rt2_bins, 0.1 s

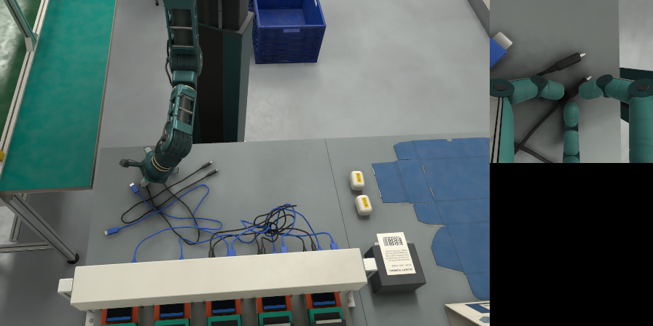R 325 -19 5, -34 -40 -85, -94 24 26, 20, tips 0 -18 136, 16 9 136, -15 9 135. Base. Camera 838 427 1086, -50 -15 -85, -35 94 4

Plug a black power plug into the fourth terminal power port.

0 128 128 128 128 128 128 235 128 129 128 127 128 128 129 127 128 128 128 128
